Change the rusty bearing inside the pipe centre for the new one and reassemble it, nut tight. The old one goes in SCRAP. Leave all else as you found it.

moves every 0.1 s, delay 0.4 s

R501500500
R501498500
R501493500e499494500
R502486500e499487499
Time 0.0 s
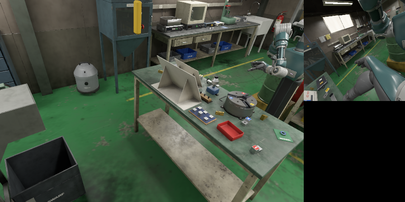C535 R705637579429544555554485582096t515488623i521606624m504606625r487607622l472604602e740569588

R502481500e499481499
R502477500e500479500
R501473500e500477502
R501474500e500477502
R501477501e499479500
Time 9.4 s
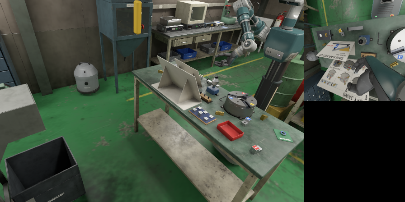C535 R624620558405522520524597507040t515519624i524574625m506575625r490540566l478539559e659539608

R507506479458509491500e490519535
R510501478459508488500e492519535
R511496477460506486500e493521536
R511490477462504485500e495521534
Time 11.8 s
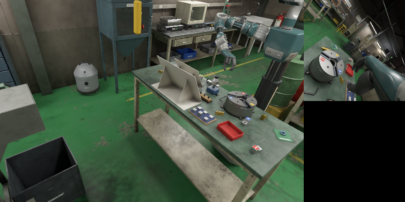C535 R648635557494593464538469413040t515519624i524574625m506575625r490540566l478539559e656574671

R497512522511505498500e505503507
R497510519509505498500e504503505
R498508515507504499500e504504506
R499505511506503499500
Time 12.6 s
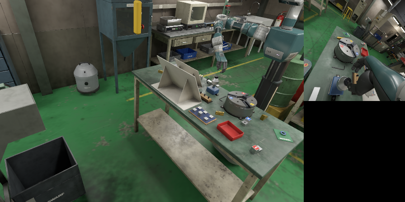C535 R645647579500600497524497403040t515519624i524574625m506575625r490540566l478539559e660577678

hold
hold
hold
R502499499
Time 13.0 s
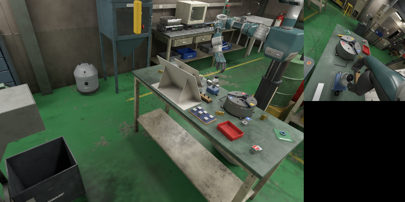C535 R644648581500600500523500403040t515519624i524574625m506575625r490540566l478539559e660577678

hold
R502499499
hold
hold
R502499499501500500500
hold
hold
R501500499
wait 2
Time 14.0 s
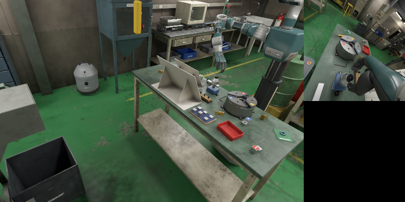C535 R645648580500600500523500403040t515519624i524574625m506575625r490540566l478539559e660576677

R498508495
R495517490500499500500
R493523489
R494523491500499501500
R498520495500499501500
R501516499
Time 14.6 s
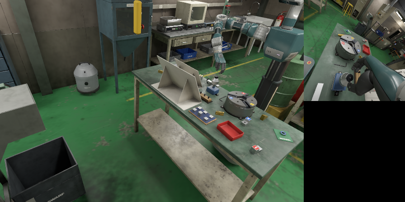C535 R643651579500600500523500403040t515519624i524574625m506575625r490540566l478539559e658577674

R502509500
hold
R501500499
hold
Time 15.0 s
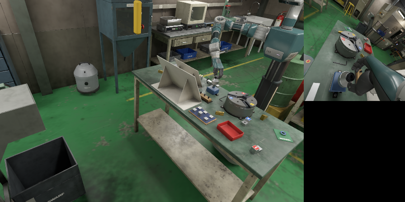C535 R641660576500600501525501403040t515519624i524574625m506575625r490540566l478539559e655580670

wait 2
R502499500t500505500i500496500m500495500
R503499500
Ri500496500m500495500
Rt500503500i500496500m500495500
Rt500503500i500496500m500495500
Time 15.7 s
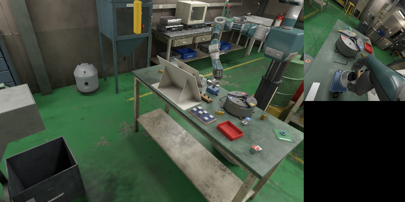C535 R641661576500600500524500403038t515520624i524573625m506573625r490540566l478539559e655581670

Rt500503500i500496500m500495500
Rt500499500i500496500m500495500
Ri500496500m500495500
Ri500495500m500495500
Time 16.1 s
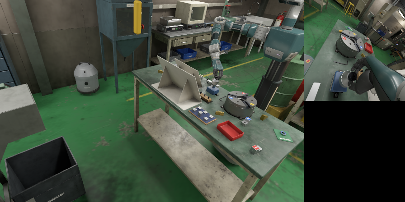C535 R641661576500600500524500403027t515525624i524567625m506566625r490540566l478539559e655581670

Rt500509499i499497499m500496498r500500499
Rt502525493i498490496m500490494r500500497l501501498
R501500501500498500500t504538485i497483493m499484491
R501500500500488500500t505539482i498481492m499481489r500500497l501501497
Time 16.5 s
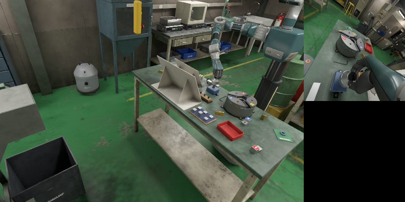C535 R641661576500600500524500403024t515524624i524564625m506562626r490540566l478539559e655581670

R501500499500478500500t505539482i497479492m499479489r500500497
R502500499500473500500r500500497l500500498
R503500500500471500500t500538482m499480490r500500497l500500498
R503500500500471500500i498478491m498483491l500501498
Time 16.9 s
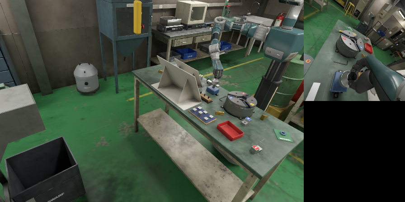C535 R641661576500600500527500404019t515528624i523563625m506562625r490540563l479540557e654582669

R503500500500471500500t496538482m500484492r500501497l500501498
R502499499500471500500
R502499499500471500500t493535483r500501498l500501498
R502499500500471500500
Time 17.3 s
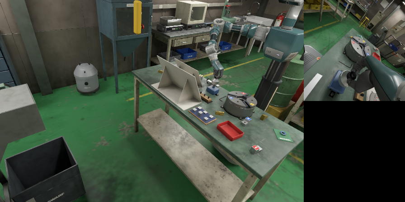C535 R641661576500600500562500422016t522529624i522564625m503557624r490540560l479540554e651585663

R502499500500473500500t488534483i494477490r500501499
R502499500500482500500e494498482
Rt487535483r499501499
hold
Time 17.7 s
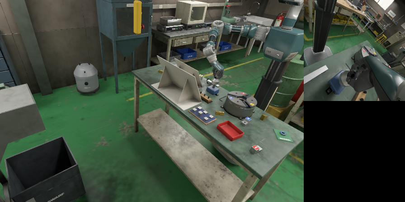C535 R641661576500600500591500458013t526532623i526563625m502556623r490541557l478541552e647586653

Rt491535483i494479491m503482491r500501499
Rt496527489i495485494m503484492
Rt500510498i498496499m502494498
R501500497501501501500t503500500i501501500m501500500r500499500
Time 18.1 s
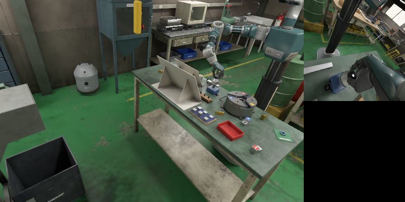C535 R641661576500600499596500473015t519531623i527562625m502559624r490542556l478542551e646586649

R501500498501502501500t502500500i501502500
R501501499500503501500t501500499i500502500m500501500
R501500499500505500500t500499499i500502500m500502500
R501500500500509500500t499496499i499505500m500506500r500500502l500499501
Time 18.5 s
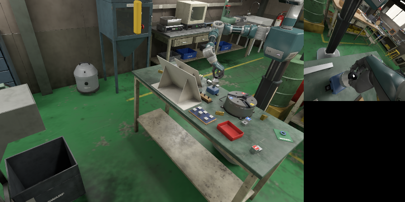C535 R642661577500600500596500473018t517529624i526562625m502560625r490543556l478542551e646586649

R501500500500522500500t497494500i498507500m502508500r500500504l500500503
R502500500500536501500t497496501i498505500r500499503l500499504
R502499500501543501500t497499501i498502500m503504501r500499506l501497504
R502499500500544500500l501498503
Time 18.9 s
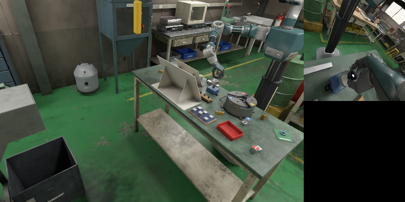C535 R641661576500600500594500466024t519526623i527566625m502563625r490542557l478541552e646586651

R501499499500544500500m502501500r500499504l501499504
R501499499500542501500r500500502
R502499499500526500500r500500502
R502499499500510500500
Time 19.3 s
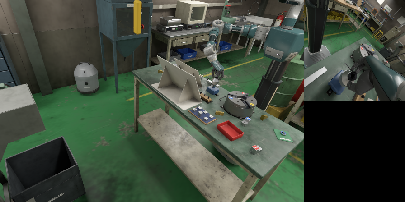C535 R641661576500600501567501425034t516522624i525571625m505570625r490541562l478539556e651584664

R501500499500502500500
hold
Rt500503500i499497500m500498500
Rt500505500i499495500m500495500
